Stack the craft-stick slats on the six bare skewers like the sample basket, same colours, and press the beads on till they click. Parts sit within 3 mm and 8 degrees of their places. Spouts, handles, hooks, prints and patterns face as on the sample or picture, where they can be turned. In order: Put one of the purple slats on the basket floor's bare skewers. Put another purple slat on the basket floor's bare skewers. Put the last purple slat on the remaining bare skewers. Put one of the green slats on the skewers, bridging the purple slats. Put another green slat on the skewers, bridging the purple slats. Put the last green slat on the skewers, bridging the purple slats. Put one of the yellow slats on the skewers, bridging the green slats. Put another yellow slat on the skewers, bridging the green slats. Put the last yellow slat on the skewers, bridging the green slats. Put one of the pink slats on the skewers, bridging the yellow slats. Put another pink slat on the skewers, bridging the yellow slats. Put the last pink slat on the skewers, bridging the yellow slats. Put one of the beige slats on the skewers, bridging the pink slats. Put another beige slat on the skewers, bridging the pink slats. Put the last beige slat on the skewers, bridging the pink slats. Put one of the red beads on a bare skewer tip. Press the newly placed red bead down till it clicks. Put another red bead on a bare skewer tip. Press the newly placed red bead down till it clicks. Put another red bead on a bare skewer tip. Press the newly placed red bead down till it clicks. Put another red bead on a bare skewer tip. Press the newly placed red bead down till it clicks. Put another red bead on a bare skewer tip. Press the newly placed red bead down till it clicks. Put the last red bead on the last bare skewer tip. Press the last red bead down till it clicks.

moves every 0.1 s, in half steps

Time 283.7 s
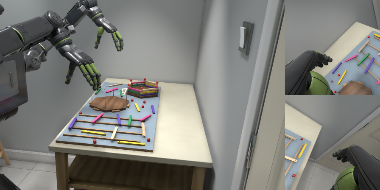C521 R452577466500600499596500472096t515488623i521606624m504606625r487607622l472604602e405542401 L462562562500600500404500528096t515512623i521394624m504394625r487393622l472396602e391552614

R498498499 L497498498
B499503501
B497511505
L499498502 B494522510
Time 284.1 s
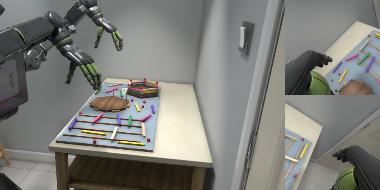C521 R452577469500600500596500472096t515488623i521606624m504606625r487607622l472604602e405542404 L461561565500600500404500527096t515512623i521394624m504394625r487393622l472396602e390552616

B491533514
B488542517
B485549521
B484553523
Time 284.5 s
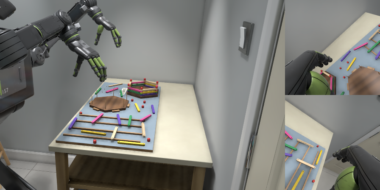C521 R453577492500600499597500477096t515488623i521606624m504606625r487607622l472604602e409542425 L458562588500600500403500522096t515512623i521394624m504394625r487393622l472396602e384552635

R497498498 B483555524
B483555523
B484553523
L496496495 B486548521
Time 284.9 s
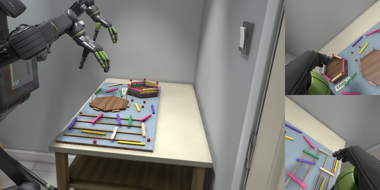C521 R452577524500600499599500484096t515488623i521606624m504606625r487607622l472604602e413542453 L450562620500600500401500516096t515512623i521394624m504394625r487393622l472396602e373552662

B488541518
B491532514
B494522510
B497512505
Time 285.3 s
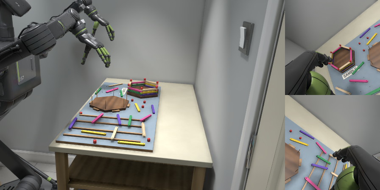C521 R450577544500600499599499488096t515488623i521606624m504606625r487607622l472604602e415543471 L444562640500600499401500511096t515512623i521394624m504394625r487393622l472396602e365551678

hold
hold
hold
hold
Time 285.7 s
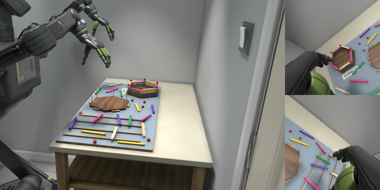C521 R450577544500600500599500488096t515488623i521606624m504606625r487607622l472604602e415543472 L444561640500600500401500511096t515512623i521394624m504394625r487393622l472396602e365551679

hold
hold
hold
hold
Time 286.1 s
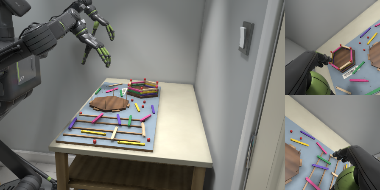C521 R450577545500600499599500488096t515488623i521606624m504606625r487607622l472604602e415542473 L444562641500600500401500511096t515512623i521394624m504394625r487393622l472396602e365552679

hold
hold
R498494499 L498494499
R498482499e500482503 L498480499e500486500
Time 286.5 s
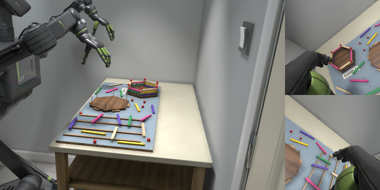C521 R450577544500600499599500488096t515488623i521606624m504606625r487607622l472604602e415542472 L444561641500600500401500511096t515512623i521394624m504394625r487393622l472396602e365552679

R498464499e500466503 L498464499e500470500
R497450497e500456503 L497450497e498456499
R497450497e500454503 L497448497e498454499
R498452499e500454503 L497450497e500456500
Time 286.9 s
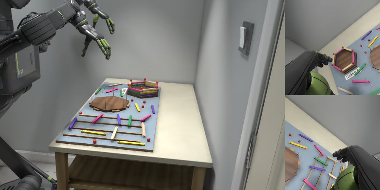C521 R450566544500600499599500488096t515488623i521606624m504606625r487607622l472604602e415534473 L444551641500600500401500511096t515512623i521394624m504394625r487393622l472396602e365543679

R498454499e500456503 L498454499e500458500
R498456499e500458503 L498456499e500460500
R497458497e502460501 L498458499e502462501
R497458497e502458501 L497458497e502462501
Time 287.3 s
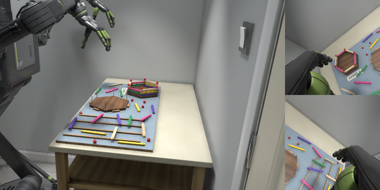C521 R450557545500600499599500489096t515488623i521606624m504606625r487607622l472604602e415525473 L444542641500600500401500511096t515512623i521394624m504394625r487393622l472396602e365533679

R497462497e502460501 L497462497e502466504
R497474497e503468500 L497474497e503478505
hold
hold
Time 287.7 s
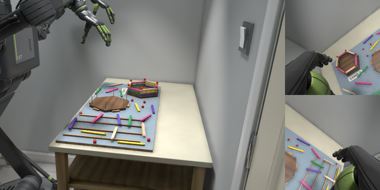C521 R450553544500600499599500489096t515488623i521606624m504606625r487607622l472604602e415518472 L444538641500600500401500511096t515512623i521394624m504394625r487393622l472396602e365528679

hold
L497494497
R497496497
E495500
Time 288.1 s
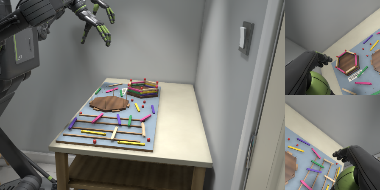C521 R450553544500600499599500488096t515488623i521606624m504606625r487607622l472604602e415519472 L444538641500600500401500511096t515512623i521394624m504394625r487393622l472396602e365528679

E473501
E442502
E410503
E392503
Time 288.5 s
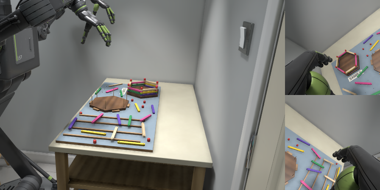C521 R450553545500600499599500488096t515488623i521606624m504606625r487607622l472604602e415519472 L444538641500600500401500511096t515512623i521394624m504394625r487393622l472396602e365528679

E393503
E414502
hold
hold
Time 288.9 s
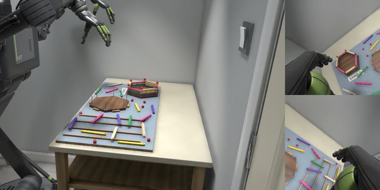C521 R450553544500600499599500488096t515488623i521606624m504606625r487607622l472604602e415519472 L444538641500600500401500511096t515512623i521394624m504394625r487393622l472396602e365528679

hold
hold
hold
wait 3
R496500500502500502500
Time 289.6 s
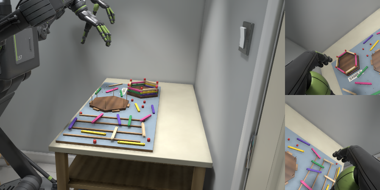C521 R450553545500600499599500488096t515488623i521606624m504606625r487607622l472604602e415519472 L444538641500600500401500511096t515512623i521394624m504394625r487393622l472396602e365528679

R494504504504498504500
R491510509507496509500e502506500
R487516515513496515500e502508496
R482520521519496520500e504512494
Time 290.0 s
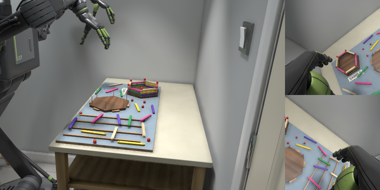C521 R448556548491599506599509491096t515488623i521606624m504606625r487607622l472604602e415520472 L444538641500600500401500511096t515512623i521394624m504394625r487393622l472396602e365528679

R478522526522494524500e506516494
R475524532526494528500e507520493
R471522536532496533500e507524491
R467516541537498535500e507526489
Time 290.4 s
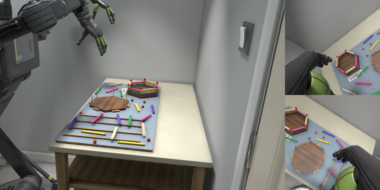C521 R443561555473594523596528498096t515488623i521606624m504606625r487607622l472604602e417524470 L444538641500600500401500511096t515512623i521394624m504394625r487393622l472396602e365528679

R462508547543498540500e507528489
R462498551547500544500e507530489
R468486552550506548500e507534489
R476472552556510553500e505538484
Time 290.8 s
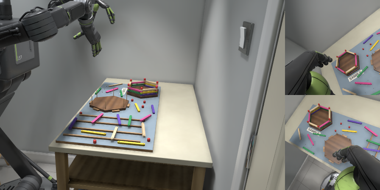C521 R434559569444562555580559514096t515488623i521606624m504606625r487607622l472604602e418530467 L444538641500600500401500511096t515512623i521394624m504394625r487393622l472396602e365528679

R486460549560514555500e505544482
R503446542562522559500e505544484
R524434532563528561500e502544480
R549430520565536565500e500546480
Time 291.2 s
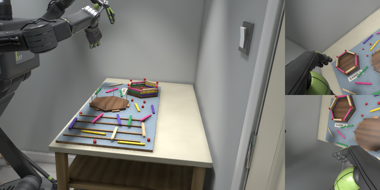C521 R437545579442504581554577535096t515488623i521606624m504606625r487607622l472604602e419539464 L444538641500600500401500511096t515512623i521394624m504394625r487393622l472396602e365528679

R576432504565542569500e499550482
R604442484563548571500e497552482
R629460462558554575500e495554482
R649486440556560579500e494552479
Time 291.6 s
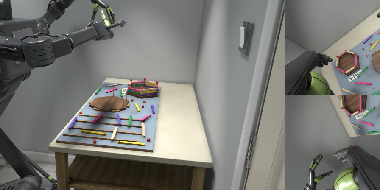C521 R458533576480450584531579554096t515488623i521606624m504606625r487607622l472604602e418550460 L444538641500600500401500511096t515512623i521394624m504394625r487393622l472396602e365528679

R661518417552566582500e490548479
R665560395545568584500e489552483
R656598378539570587500
R637638366535570591500
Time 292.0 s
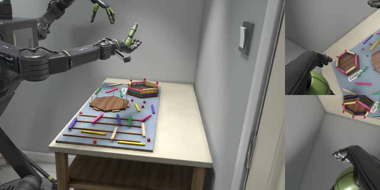C521 R500547550563439549513570570096t515488623i521606624m504606625r487607622l472604602e416560455 L444538641500600500401500511096t515512623i521394624m504394625r487393622l472396602e365528679

R610656358535568593500e485546485
R592630351537566587500e487530487
R576594346538564579500e491508489
R556572346538562573500e493494489
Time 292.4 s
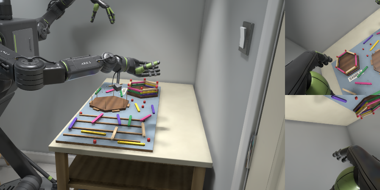C521 R521575516599486496511555583096t515488623i521606624m504606625r487607622l472604602e413567452 L444538641500600500401500511096t515512623i521394624m504394625r487393622l472396602e365528679

R532576356541558569500e495490490
R508576372543554568500e497492492
R489572389543550566500e496498494
R473566410543544564500e496496494
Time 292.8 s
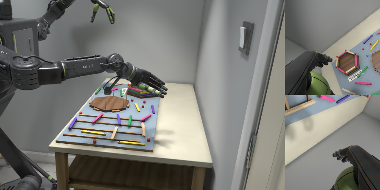C521 R523592491588533466521538590096t515488623i521606624m504606625r487607622l472604602e412566450 L444538641500600500401500511096t515512623i521394624m504394625r487393622l472396602e365528679

R460560429543538562500e496494494
R452548446542534557500e496492494
R449536460542530553500e494494494
R448526472540526549500e498496496
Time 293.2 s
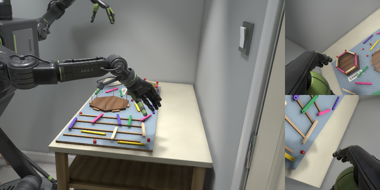C521 R511605478550580466534518592096t515488623i521606624m504606625r487607622l472604602e410564448 L444538641500600500401500511096t515512623i521394624m504394625r487393622l472396602e365528679

R447514482541522545500e500496496
R451504490537516541500e500496498
R454496496535514537500e498496498
R458492499534512533500e500498498
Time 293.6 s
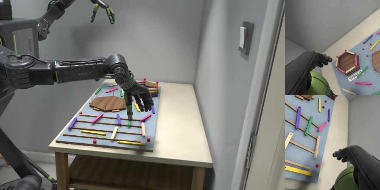C521 R499607478520597487542503591096t515488623i521606624m504606625r487607622l472604602e410564447 L444538641500600500401500511096t515512623i521394624m504394625r487393622l472396602e365528679

R464486499530508528500e498500500
R468484499526506522500e502500498
R474482498521504518500e498494498
R479480486511500511500e498488496
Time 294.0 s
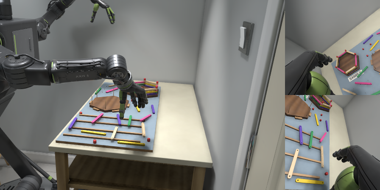C521 R493605478506600503545495589096t515488623i521606624m504606625r487607622l472604602e409563446 L444538641500600500401500511096t515512623i521394624m504394625r487393622l472396602e365528679

R485480483506496504500e498486496
R489486485504496502500e498492498
R493490489e502496500
Re500496500
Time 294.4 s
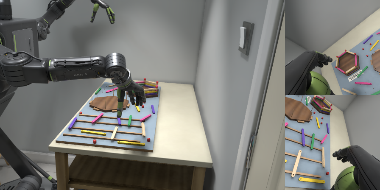C521 R491602475503600506544493590096t515488623i521606624m504606625r487607622l472604602e408561445 L444538640500600500401500511096t515512623i521394624m504394625r487393622l472396602e365528679

hold
hold
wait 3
R496496500
hold
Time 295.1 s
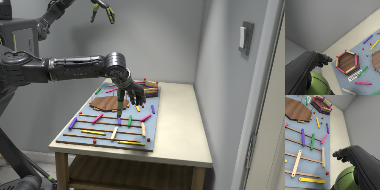C521 R491602475503600506544493590096t515488623i521606624m504606625r487607622l472604602e408561444 L444538640500600500401500511096t515512623i521394624m504394625r487393622l472396602e365528679

R496496498
hold
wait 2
Li499500500m500504500
Li498500500m500524497r500516501l500505502
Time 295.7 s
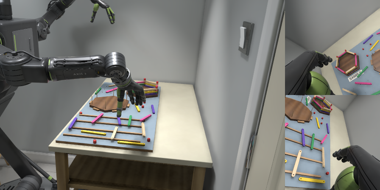C521 R491601475503600506544493590096t515488623i521606624m504606625r487607622l472604602e408561444 L444538640500600500401500511096t515512623i521394624m504396625r487393622l472396602e365528679

Li496500500m501551480r500543492l502529507
Li495500500m502556456r502563465l506558492
Lm502536456r503550448l507560464
Lm501514472r503524456l505535455
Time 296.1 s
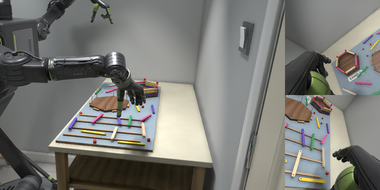C521 R491601475503600506544493590096t515488623i521606624m504606625r487607622l472604602e408561444 L444538640500600500401500511072t515512623i516396624m506455582r490460581l479460585e365528679

Lm501503491r501504478l501508466
Lm500501495l500499488
Lr500500496l501500494
L498498500
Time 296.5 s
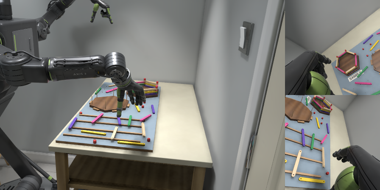C521 R491601475503600506544493590096t515488623i521606624m504606625r487607622l472604602e408561444 L444538640500600500401500511071t515512623i515396624m506456575r490460568l479461562e365528679

L500504504496498500500l500500498
L503512508492494501500m500500499l500500499
L507520515490490503500
L511528519486486505500e506526506
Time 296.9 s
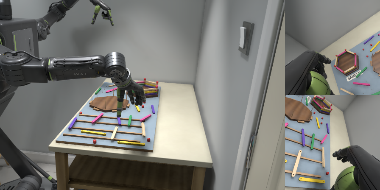C521 R491601475503600506544493590096t515488623i521606624m504606625r487607622l472604602e408561444 L445541643498600493400499506071t515512623i515396624m506456574r490460566l479461560e366532680

L516538521482484505500e507538509
L520548522479484506500e513550509
L525558516475482508500e519556508
L531568511473480512500
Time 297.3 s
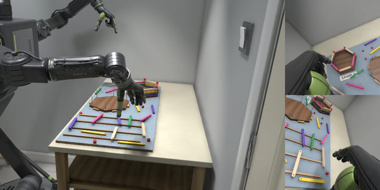C521 R491601475503600506544493590096t515488623i521606624m504606625r487607622l472604602e408561444 L451553646495597476400493493071t515512623i515396624m506456574r490460566l479461560e369543682

L536576499473480514500
L539586485475482516500e544574498
L545592467475484516500e553580488
L550592448476486518500e560576481
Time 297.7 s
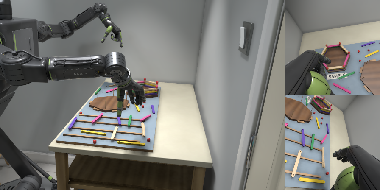C521 R491601475503600506544493590096t515488623i521606624m504606625r487607622l472604602e408560444 L460572641487589456404478483071t515512623i515396624m506456574r490460566l479461560e377558681

L550594428478488520500e573572470
L551588408482492521500e579568460
L549584388488496521500e586556451
L547576369494500520500e591544441
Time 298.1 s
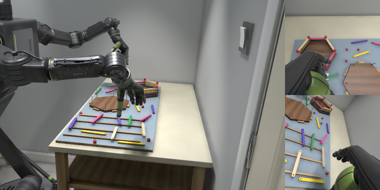C521 R491601475503600506544493590096t515488623i521606624m504606625r487607622l472604602e408561444 L470589624477581446409462482071t515512623i515396624m506456574r490460566l479461560e394572673

L540568357499502518500e594536431
L532556346503504514500e595524421
L523546343509504509500e591510415
L514536345516506503500e587496411
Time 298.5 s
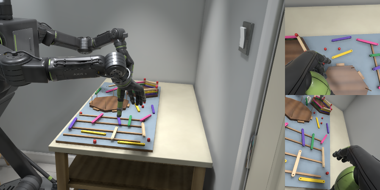C521 R491601475503600506544493590096t515488623i521606624m504606625r487607622l472604602e408561444 L478603587466579450414452483071t515512623i515396624m506456574r490460566l479461560e414577657

L506530350520508500500e582484406
L499522357523508494500e574474402
L494516369525506488500e564466403
L493512383525506484500e554460404
